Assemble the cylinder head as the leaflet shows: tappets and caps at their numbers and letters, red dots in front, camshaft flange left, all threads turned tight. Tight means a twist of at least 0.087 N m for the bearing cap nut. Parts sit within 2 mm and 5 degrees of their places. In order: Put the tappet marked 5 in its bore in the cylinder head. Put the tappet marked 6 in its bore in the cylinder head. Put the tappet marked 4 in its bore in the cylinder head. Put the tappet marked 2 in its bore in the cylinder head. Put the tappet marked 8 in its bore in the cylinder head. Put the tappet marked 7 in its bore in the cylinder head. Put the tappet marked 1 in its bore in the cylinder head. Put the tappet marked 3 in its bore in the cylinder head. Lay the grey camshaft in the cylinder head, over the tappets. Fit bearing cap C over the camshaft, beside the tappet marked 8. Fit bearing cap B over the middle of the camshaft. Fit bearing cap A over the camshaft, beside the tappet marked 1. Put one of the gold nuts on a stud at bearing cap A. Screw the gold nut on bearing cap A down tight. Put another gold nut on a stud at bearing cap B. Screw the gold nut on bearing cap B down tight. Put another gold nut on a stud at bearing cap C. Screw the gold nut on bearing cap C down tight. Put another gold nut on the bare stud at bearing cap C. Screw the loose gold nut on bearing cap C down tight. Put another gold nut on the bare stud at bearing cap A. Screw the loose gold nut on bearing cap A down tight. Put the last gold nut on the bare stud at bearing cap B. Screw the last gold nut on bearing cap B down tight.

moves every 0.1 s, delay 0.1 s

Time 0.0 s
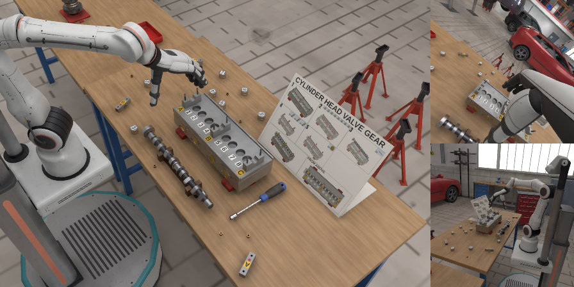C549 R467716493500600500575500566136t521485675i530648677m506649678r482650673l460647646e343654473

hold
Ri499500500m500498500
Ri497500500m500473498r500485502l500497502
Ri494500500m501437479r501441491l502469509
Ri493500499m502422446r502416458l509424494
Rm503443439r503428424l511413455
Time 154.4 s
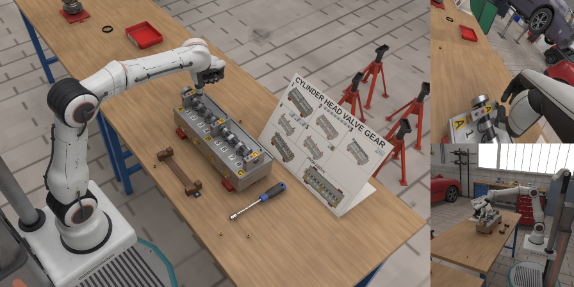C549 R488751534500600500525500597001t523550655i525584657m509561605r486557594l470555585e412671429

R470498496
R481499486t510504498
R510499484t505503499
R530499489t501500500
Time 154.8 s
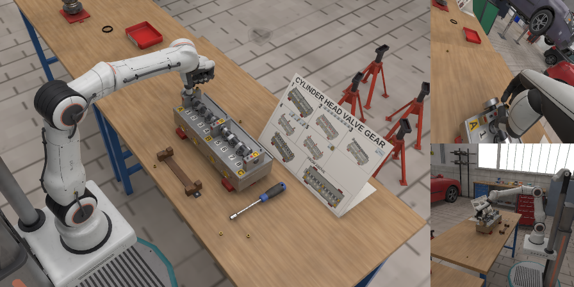C549 R480751531500600500525500597001t524550654i525584657m509561605r486557594l470555585e406669425

R526501502
R511501513
R486500516
R469499509
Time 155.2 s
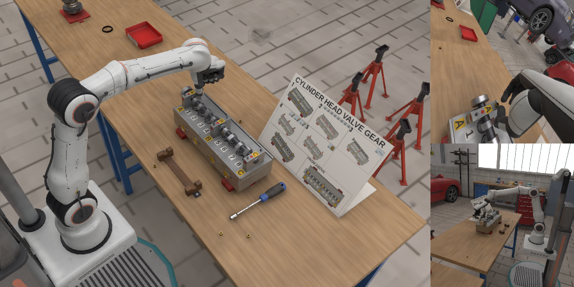C549 R488751534500600500525500597002t524549655i525584657m509561605r486557594l470555585e412671429

R470498496
R481499486t510504499
R510499484t504503499
R529499487t501501500
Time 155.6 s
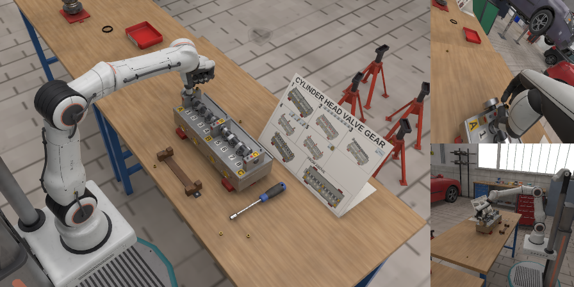C549 R480751531500600500525500597002t524550655i525584657m509561605r486557594l470555585e407669425

R524500496
R513501501
hold
hold
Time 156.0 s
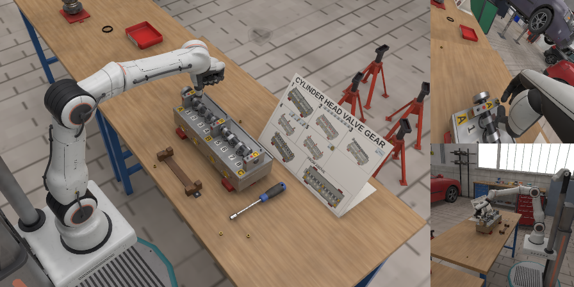C549 R489751531500600500525500597001t525550655i525584657m509561605r486557594l470555585e411670427

hold
hold
R501499506
R500499513
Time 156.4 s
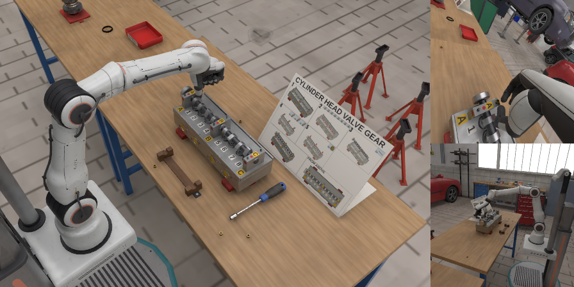C549 R489751531500600500525500597001t525550655i525584657m509561605r486557594l470555585e411670427

R485500513
R470499508
R471499499
R481499490t513501500
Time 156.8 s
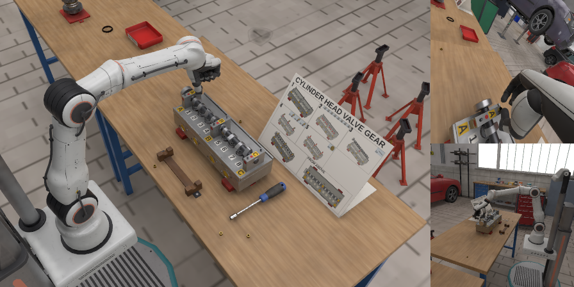C549 R485751535501600500525500597002t510549655i525584657m509561605r486557594l470555585e410670428

R503500488t516503498
R528500489t503501499
R526501499t499500500
R508500510
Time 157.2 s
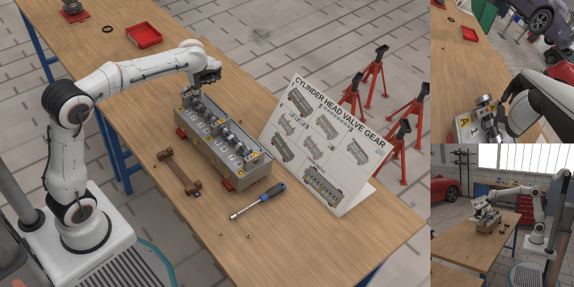C549 R488751531500600500525500597001t526550654i525584657m509561605r486557594l470555585e410670427

R485499513
R469499509
R471499499
R482500491t513503499
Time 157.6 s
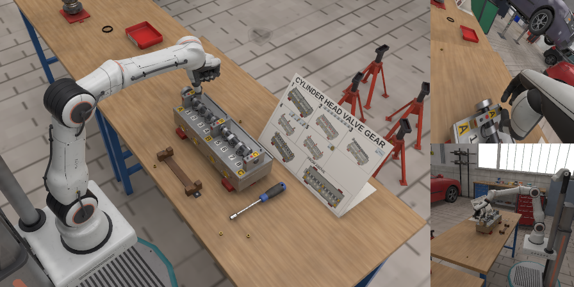C549 R484751535500600500525500597006t513545656i525584657m509561605r486557594l470555585e410670428

R509500487t508505498
R529499489t502501499
R525500500t499500500
R508500510
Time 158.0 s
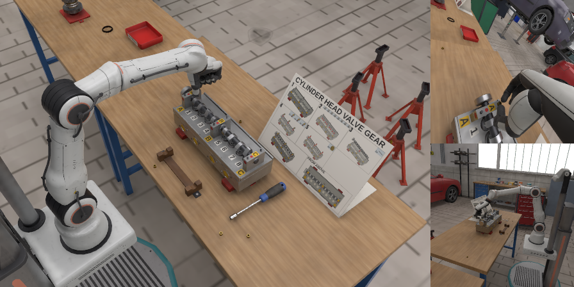C549 R488751531500600500525500597001t526550654i525584657m509561605r486557594l470555585e410670427

R485499512
R469499509
R470499499
R481499490t510502500
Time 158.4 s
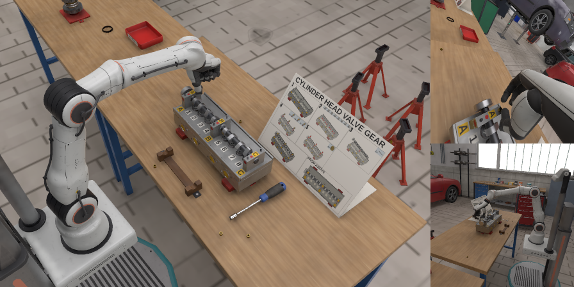C549 R485751535501600500525500597002t509549654i525584657m509561605r486557594l470555585e410670428

R502499488t515503500
R527499490t505501500
R525501500t502500500
R509500510t500499500
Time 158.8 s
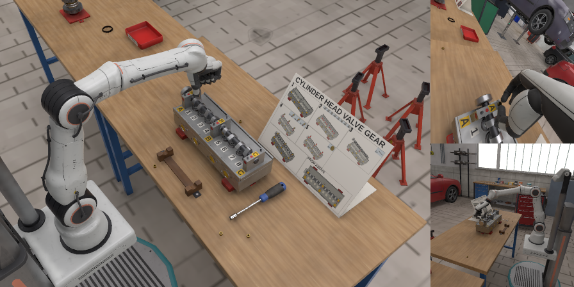C549 R488751531500600500525500597001t525550654i525584657m509561605r486557594l470555585e410670427

R485499513
R469499508
R471500499
R481500491t513502500
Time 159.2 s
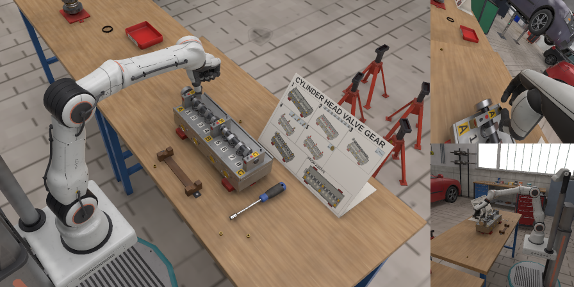C549 R484751535501600500525500597004t511547655i525584657m509561605r486557594l470555585e410670428

R507500488t511505499
R529499489t502502500
R525501499t499500500
R509500510
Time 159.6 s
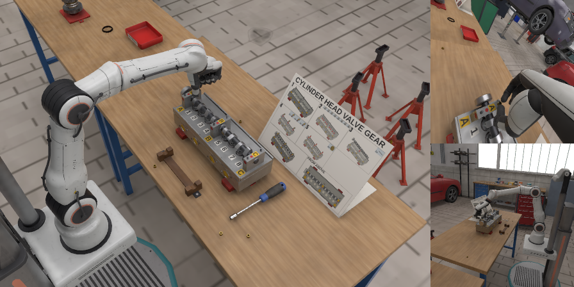C549 R488751531500600500525500597001t526551654i525584657m509561605r486557594l470555585e410670427

R485499513
R469498509
R470499499
R480500490t513501500
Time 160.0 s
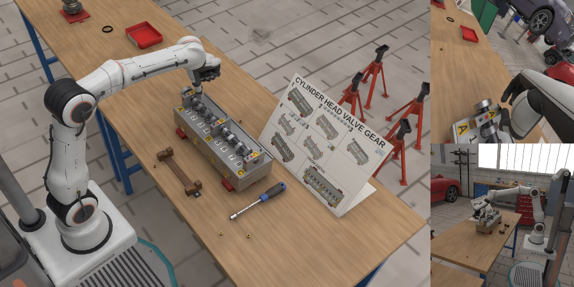C549 R485751535501600500524500597001t510550654i525584657m509561605r486557594l470555585e410670428

R500500487t518500501
R525499489
R524501493t501500500
Rt498500500
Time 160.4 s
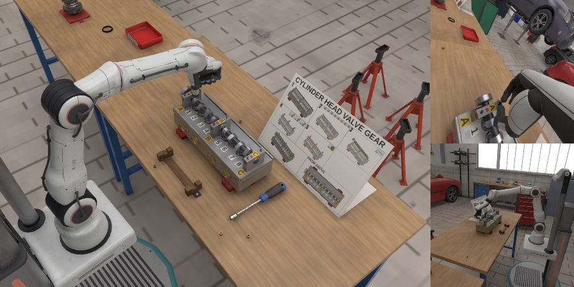C549 R488751531500600500525500597001t526550655i525584657m509561605r486557594l470555585e410670427

R500498499
hold
R500499500
R501499506
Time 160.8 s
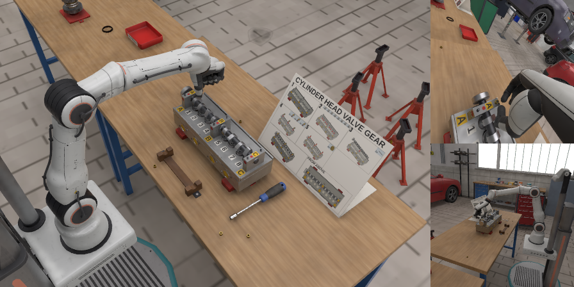C549 R489751531500600500525500597001t524550655i525584657m509561605r486557594l470555585e411670428

R499499512
R484500512
R470499508
R471500499
